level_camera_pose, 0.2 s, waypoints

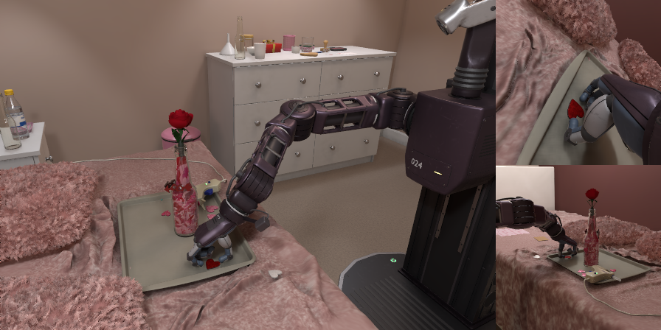R -76 515 603, -2 100 -1, -95 -2 -30, 20, tips 13 16 91, 14 62 91, 6 37 63, -8 34 55, -18 33 50. Camera 514, 0 42 91, 100 -1 0
R481629401498600499405498470020t500500500i500500500m500500500r500500500l500500500

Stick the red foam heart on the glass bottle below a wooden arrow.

R481629400498600499405498470020t501500500r500500501
